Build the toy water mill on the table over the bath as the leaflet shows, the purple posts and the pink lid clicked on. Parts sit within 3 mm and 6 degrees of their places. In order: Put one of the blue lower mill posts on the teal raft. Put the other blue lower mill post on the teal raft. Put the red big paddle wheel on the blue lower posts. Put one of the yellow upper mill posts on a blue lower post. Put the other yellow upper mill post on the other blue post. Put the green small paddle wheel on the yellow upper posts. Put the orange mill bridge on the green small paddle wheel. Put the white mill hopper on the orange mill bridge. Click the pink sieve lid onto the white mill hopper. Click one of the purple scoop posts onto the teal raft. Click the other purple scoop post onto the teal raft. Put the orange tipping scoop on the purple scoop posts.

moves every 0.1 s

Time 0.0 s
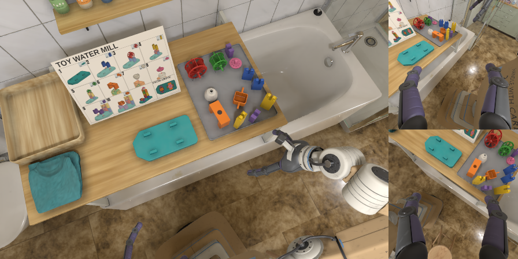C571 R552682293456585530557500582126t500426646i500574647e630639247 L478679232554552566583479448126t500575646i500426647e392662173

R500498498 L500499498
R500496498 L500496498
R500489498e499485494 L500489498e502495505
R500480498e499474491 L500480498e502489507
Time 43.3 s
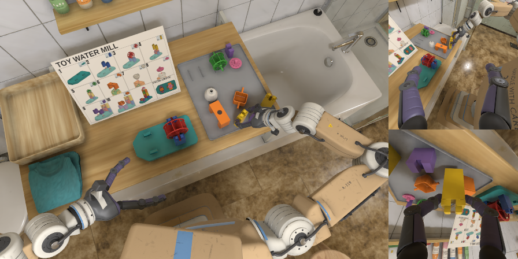C571 R548730341457582538434500425037t500473645i500527646e619663280 L466668271567552553570479432126t500575646i500426647e372653234

R487454498500503499500
R476455497500504499500
R464461497500506500500
R456469496500508500500
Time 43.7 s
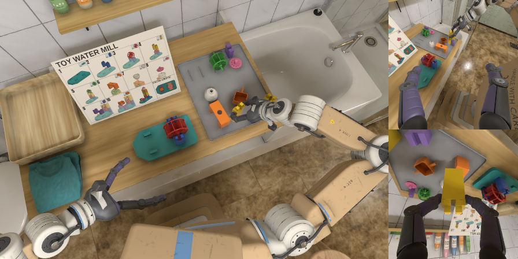C571 R539713341459582541430500429037t500473645i500527646e614655286 L466668271567552553570479432126t500575646i500426647e372653234

R450476496500509500500
R448480496500510500500e449463530
R446483495500510500500e441464527
R447486495500510500500e438469521
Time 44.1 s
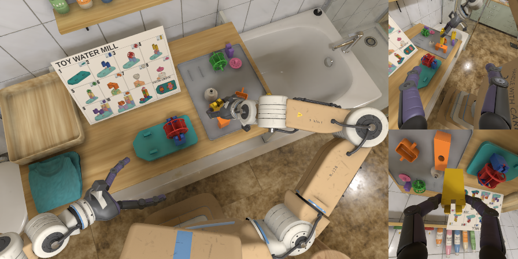C571 R518705340466582546420501439037t500473645i500526646e593640298 L466668271567552553570479432126t500575646i500426647e372653234

R446489495500510501500e434475517
R445490495500510501500e431479511
R445493495500510500500e430484506
R448497495500510500500e432491501
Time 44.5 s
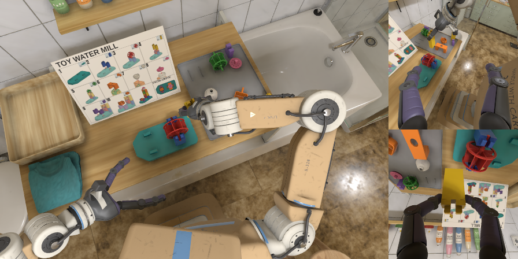C571 R495701339473582550412500452037t500473645i500527646e565630303 L466668271567552553570479432126t500575646i500426647e372653234

R454503496501509501500e440498499
R463510497501507501500
R477518498501504501500
R488522498500502501500
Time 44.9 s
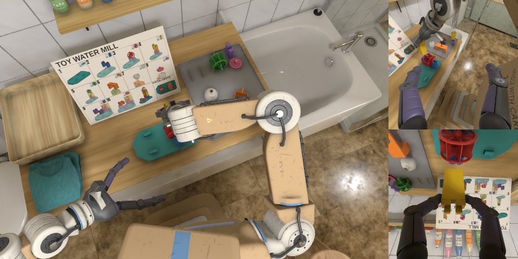C571 R479706338478582553408500461037t500473645i500527646e545631303 L466668271567552553570479432126t500575646i500426647e372653234

R496521499
R501515499
R502508499501500500500
hold
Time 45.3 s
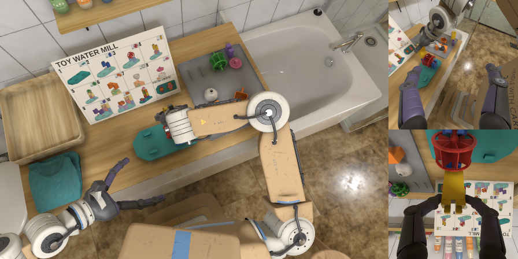C571 R478713338478582553407500462037t500473645i500527646e542636305 L466668271567552553570479432126t500575646i500426647e372653234

hold
hold
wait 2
R502499499
hold
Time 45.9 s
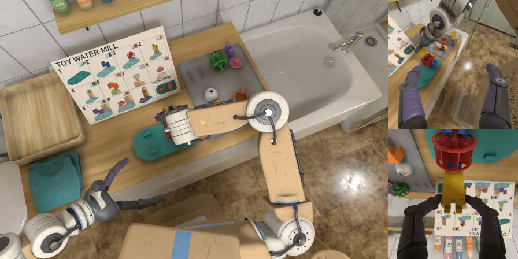C571 R478713338478582553407500462037t500473645i500527646e542636305 L466668271567552553570479432126t500575646i500426647e372653234

R502499499
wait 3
R501499500499500500500
R501500500
R501502500
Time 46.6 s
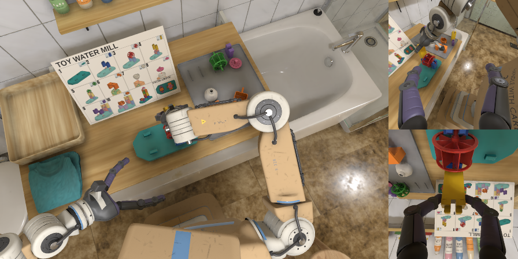C571 R478713339478582552407500462037t500473645i500527646e543636305 L466668271567552553570479432126t500575646i500426647e372653234

R501504500
R501505499
R501504499
R501504499
